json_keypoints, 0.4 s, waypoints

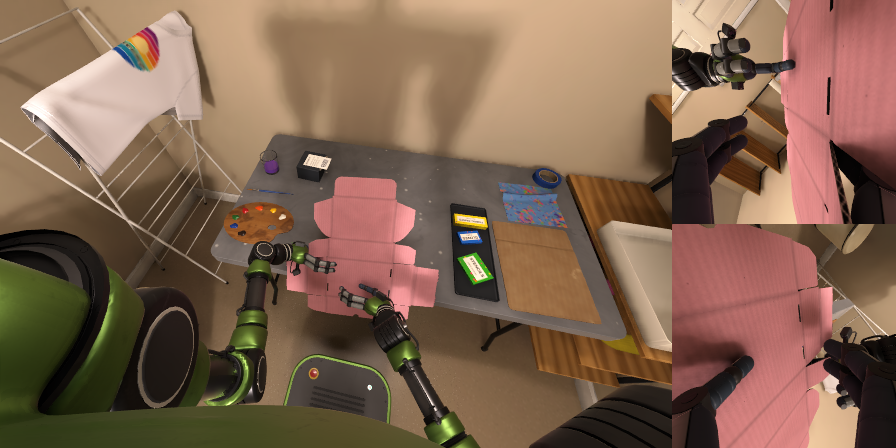R 401 16 798, 49 74 -45, -55 67 50, 76, tips 0 -42 146, 12 51 146, -12 51 146. L 467 108 858, 5 -99 -14, 80 12 -59, 78, tips 0 48 146, 12 -47 147, -12 -47 147. Base. Camera 93 15 1650, 55 12 -83, 21 -98 0
{"right": {"points": [341.5, -72.8, 852.2, 426.9, -15.5, 774.0, 374.3, 48.4, 822.0], "thumb": [0.0, -42.0, 145.6], "index": [11.5, 50.7, 146.5], "middle": [-11.5, 50.8, 146.5]}, "left": {"points": [460.4, 226.4, 874.8, 505.9, 113.7, 829.7, 427.5, 101.6, 887.3], "thumb": [0.0, 47.6, 146.1], "index": [11.5, -47.5, 146.5], "middle": [-11.5, -47.5, 146.5]}, "base": [0.0, 0.0, 0.000]}

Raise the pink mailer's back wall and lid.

{"right": {"points": [350.1, -71.9, 843.4, 446.1, -26.6, 754.7, 369.6, 63.8, 824.9], "thumb": [0.0, -83.7, 135.8], "index": [11.5, 51.1, 146.4], "middle": [-11.5, 51.1, 146.4]}, "left": {"points": [533.5, 231.8, 894.3, 591.7, 118.9, 869.1, 518.5, 109.1, 932.7], "thumb": [0.0, 46.8, 145.9], "index": [11.5, -47.2, 146.5], "middle": [-11.5, -47.2, 146.5]}, "base": [0.1, -0.1, 0.000]}
